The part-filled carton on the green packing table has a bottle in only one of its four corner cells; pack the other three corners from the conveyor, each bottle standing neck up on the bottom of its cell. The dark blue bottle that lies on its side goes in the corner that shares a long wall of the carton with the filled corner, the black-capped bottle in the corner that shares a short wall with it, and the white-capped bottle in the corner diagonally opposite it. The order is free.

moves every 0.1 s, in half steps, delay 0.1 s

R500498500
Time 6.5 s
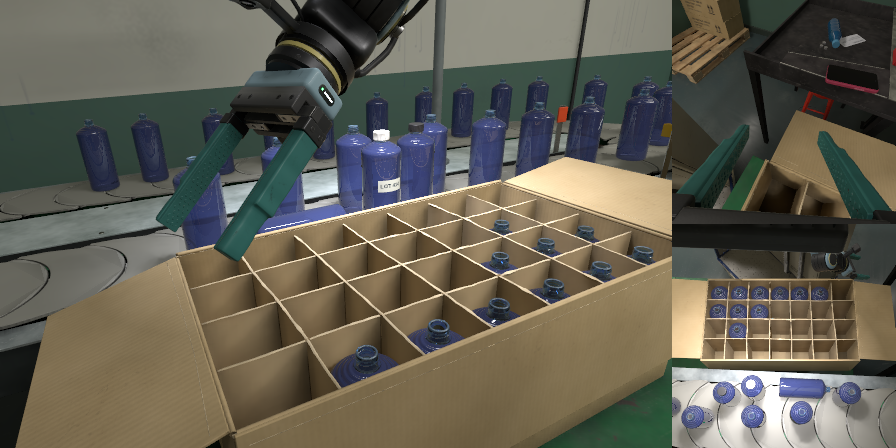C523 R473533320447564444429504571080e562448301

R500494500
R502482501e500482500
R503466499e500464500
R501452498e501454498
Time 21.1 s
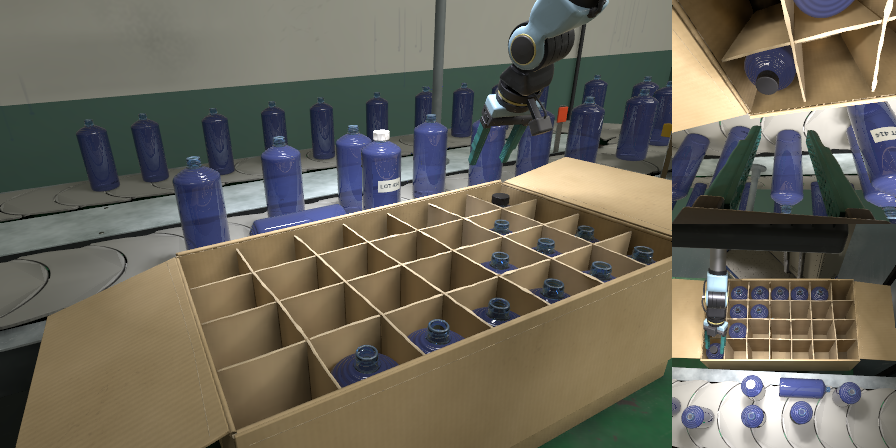C523 R570557456493585553401500487052e593450352

R409440514492486498500
R404446514494486499500
R400454514492486498500
R399462516492486498500
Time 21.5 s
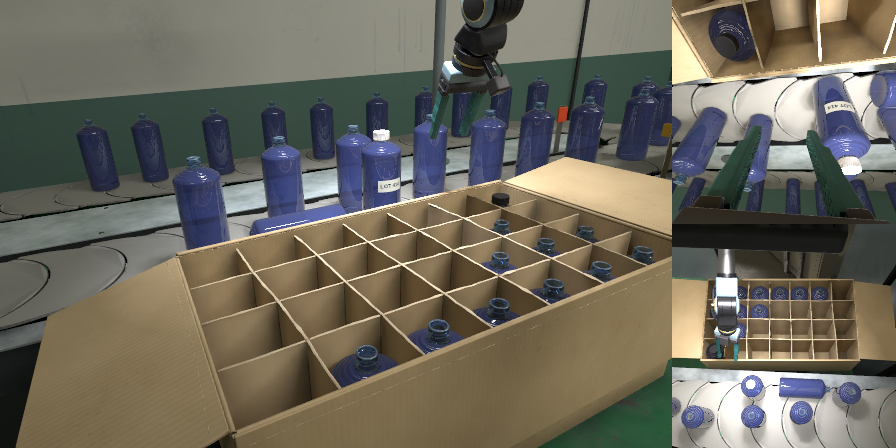C523 R550545459490588547403501478052e589451352

R401470516492484498500
R407478513494486499500
R429488510494490499500
R451492505496494500500
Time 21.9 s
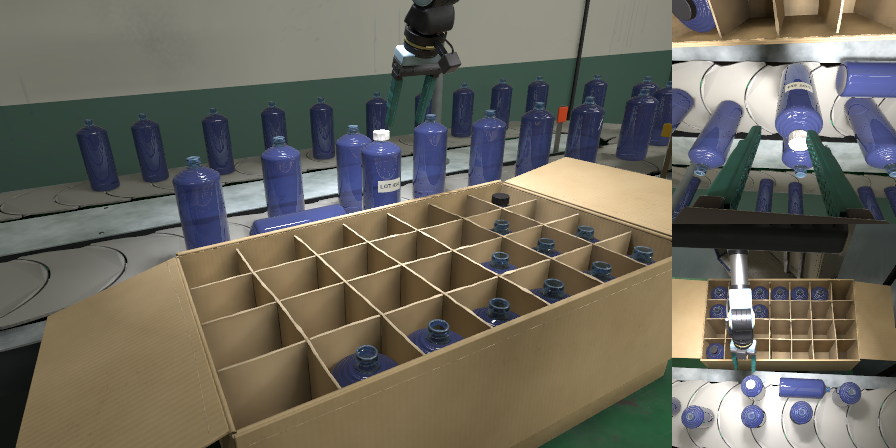C523 R530539462486591540405500467052e580459358

R479496503
R493496501502498501500
hold
hold
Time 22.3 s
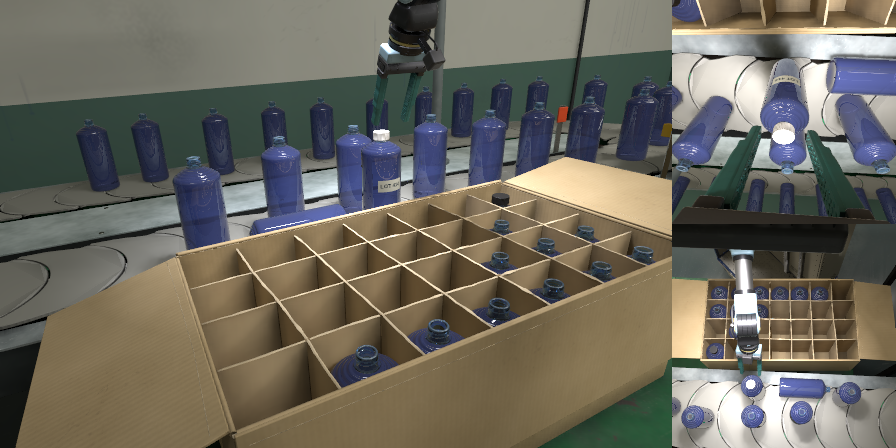C523 R525539463486591539406500465052e576463360

hold
hold
R503498499
R504498500
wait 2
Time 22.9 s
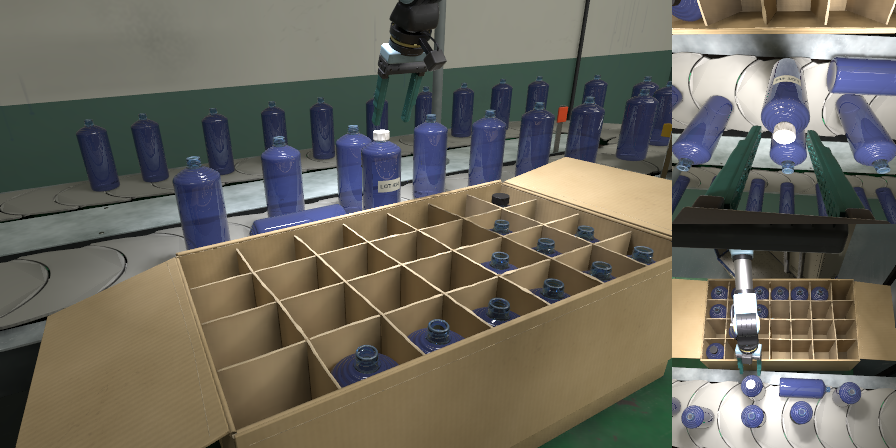C523 R526539463485591539406500465052e576463360

hold
R497504507
R492512516
R487522527
R484526532500500500494
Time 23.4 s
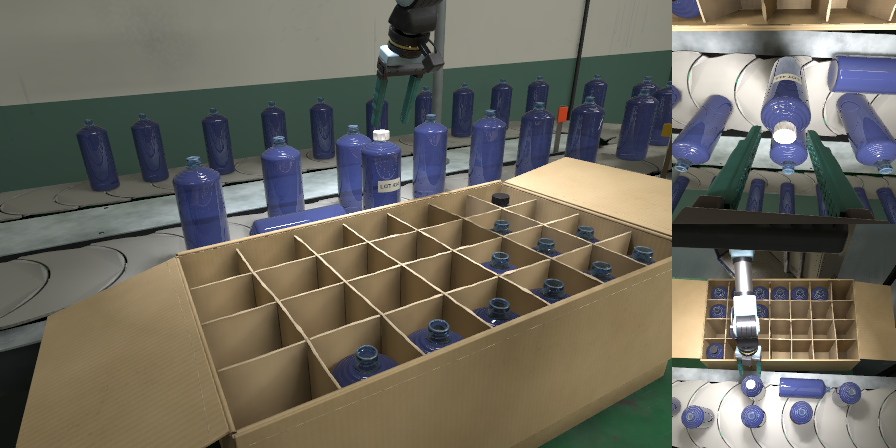C523 R525540465485591539406500465052e575466361

R486528529
R492526521500500500496
R495522515
R496520509
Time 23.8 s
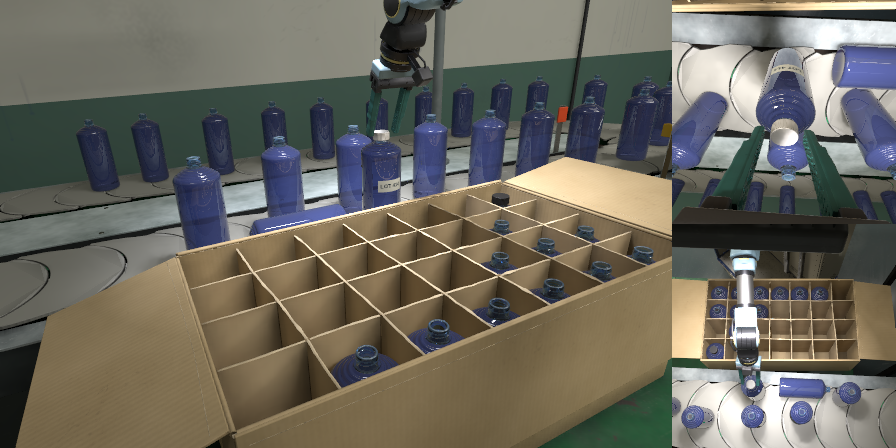C523 R522546471486591538406500465045e571477366

R498510504
hold
hold
R501498498500500500494
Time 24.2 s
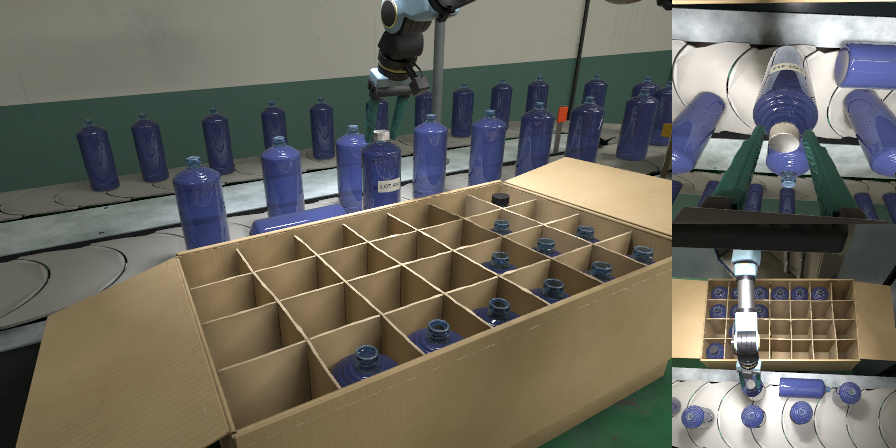C523 R522549472485591539406500465045e569480367

hold
R501498498500500500494
R501498498500500500494
R501498498500500500494
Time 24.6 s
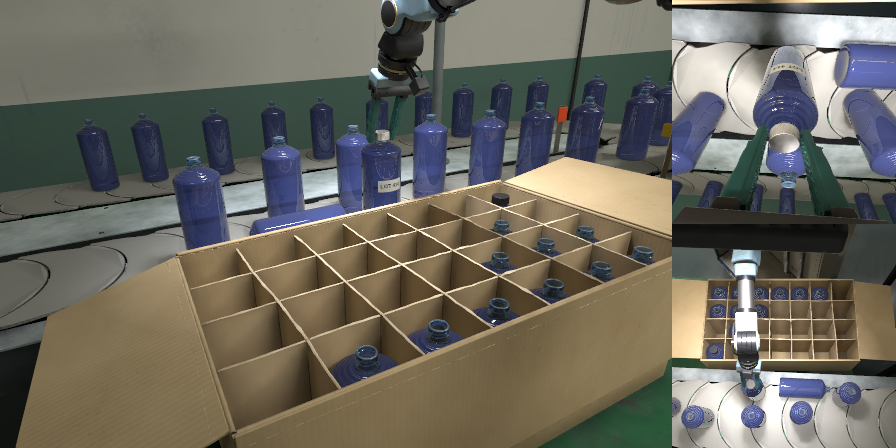C523 R522550472486591538406500465033e569481367

R500498500500500500494
hold
R501498498500500500494
hold
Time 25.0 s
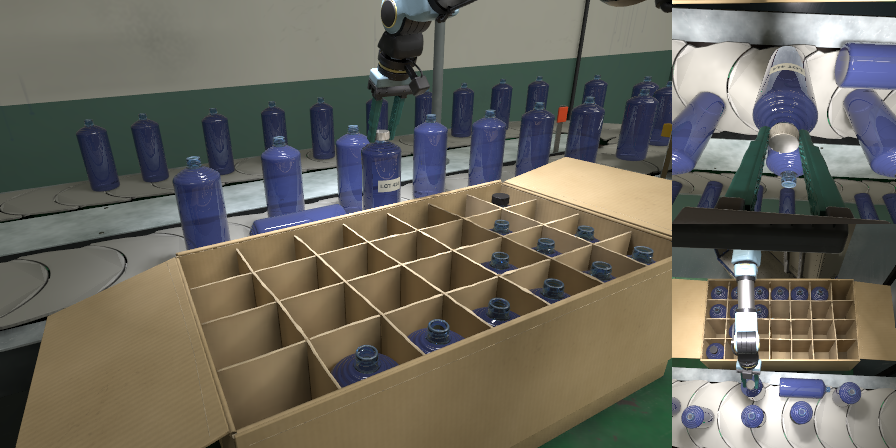C523 R522550472486591538406500465032e569481367

hold
hold
hold
R499498497
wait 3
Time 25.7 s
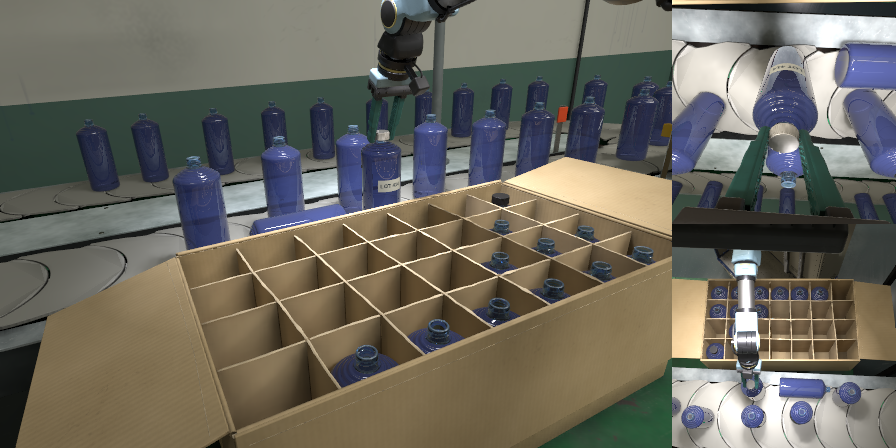C523 R522550472486591538406500465032e569481367

R501482498
R500462496
R500434491
R502414483
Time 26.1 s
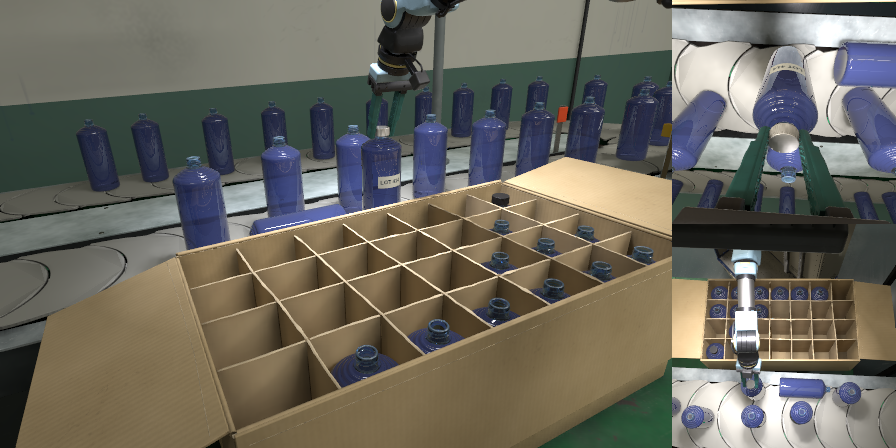C523 R522546472486591538406500465032e569479366

R501400474500498500500e516450477
R498398463500496500500
R482414449500492500500
R461432434500488500500
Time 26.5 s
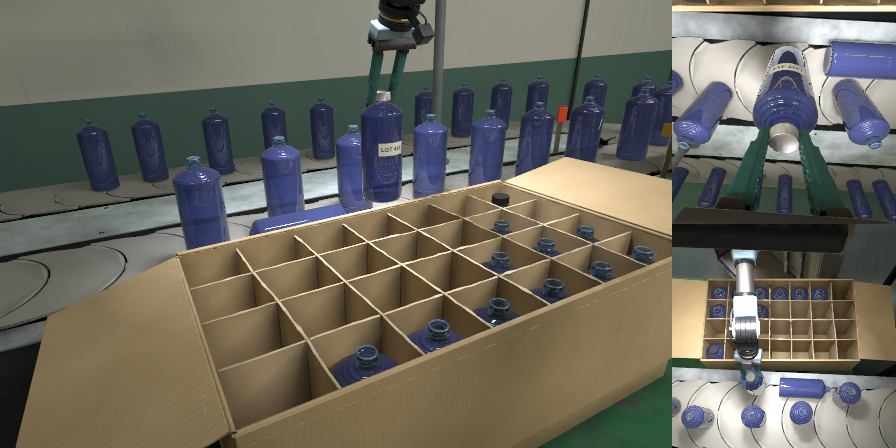C523 R521527467485591538407500464032e571469362

R442462427500486500500
R429484421500486500500
R423496420500484500500
R425498421500484500500
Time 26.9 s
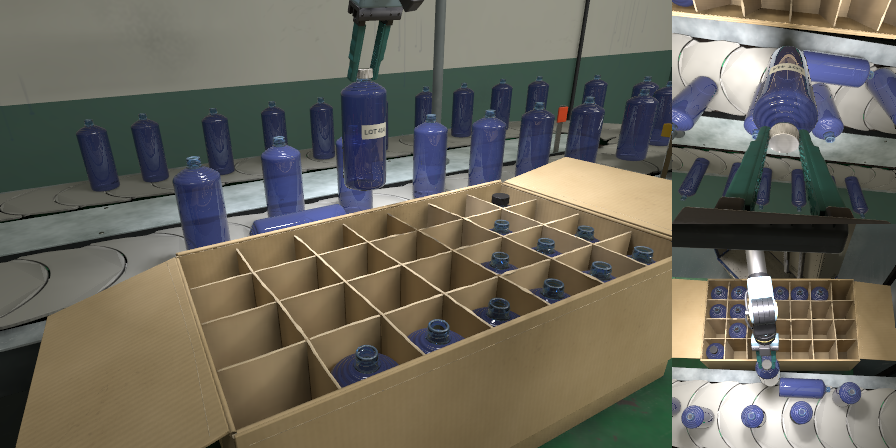C523 R510518452481591537411500455032e571456353

R423500420500484500500
R423498420498484499500
R424498423500484500500
R423498420499484502500
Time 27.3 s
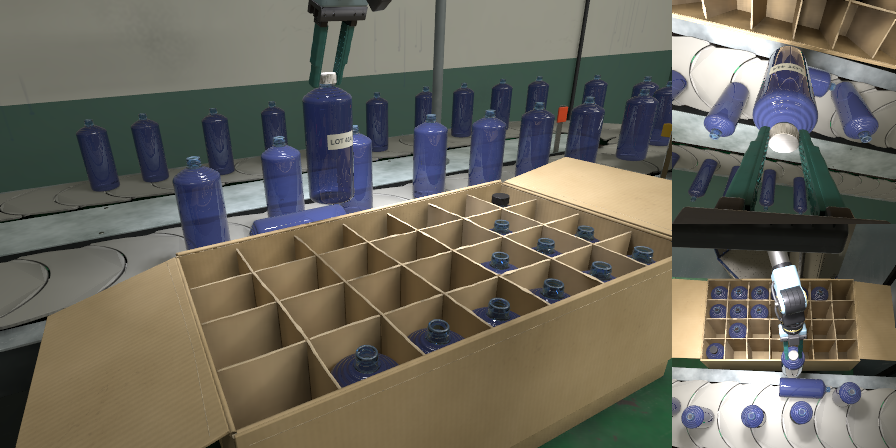C523 R493518435478591534417500445032e567449346

R424498419499484502500e479488479
R425498421500484500500e477494482
R425498421500484500500e472494480
R423496420500484500500
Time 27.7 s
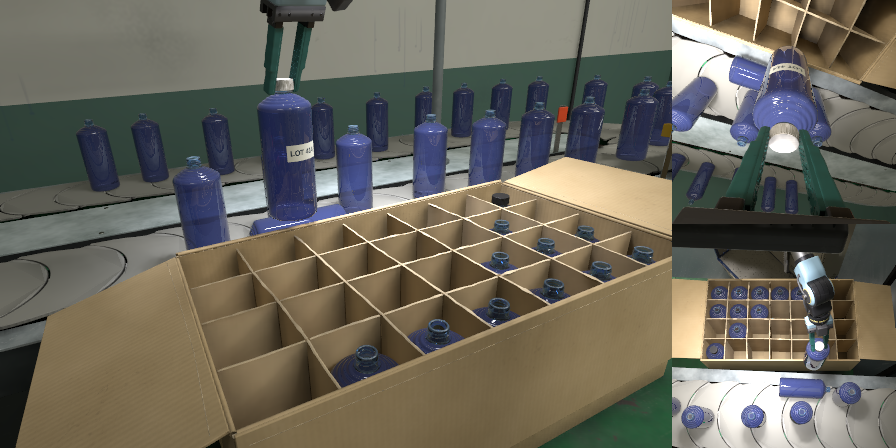C523 R477518418473591531424500435032e562446341

R425498421500484500500
R426502424500484500500
R438506435499488502500
R447508443499490502500
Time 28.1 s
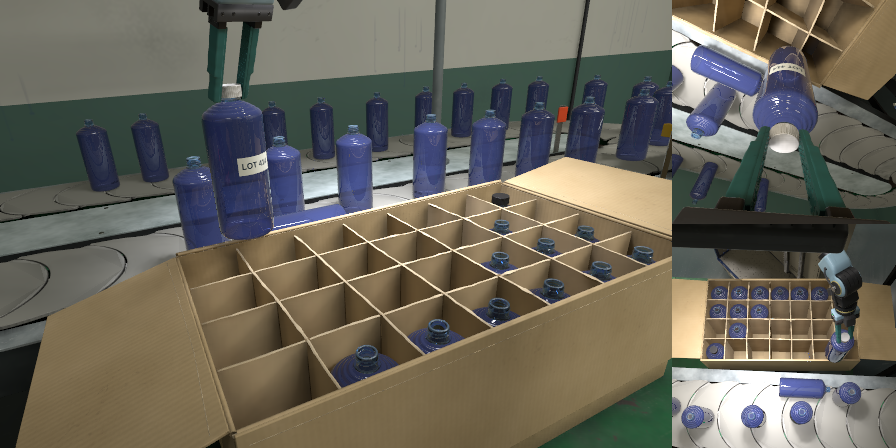C523 R460518402470591528432500427032e555446336

R463508458500492500500
R473508469500494500500
R488504483500496500500
hold
